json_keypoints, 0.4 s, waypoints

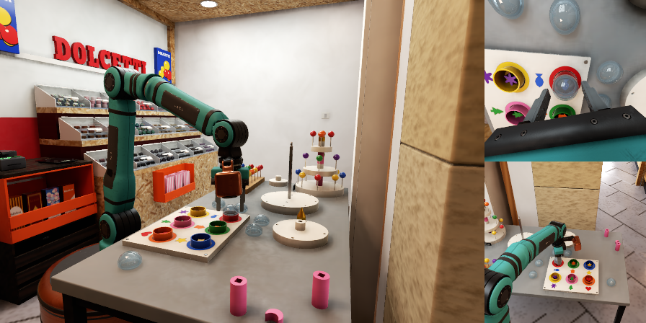R 656 63 833, 0 0 -100, 79 62 0, 60. Camera 1222 -545 1101, -64 75 -15, 76 65 1
{"arm": {"points": [655.3, 63.2, 953.2, 623.9, 38.3, 833.1, 687.2, 87.8, 833.2]}}

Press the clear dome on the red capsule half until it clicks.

{"arm": {"points": [655.6, 63.9, 972.7, 639.1, 51.5, 852.8, 671.0, 76.2, 852.7]}}
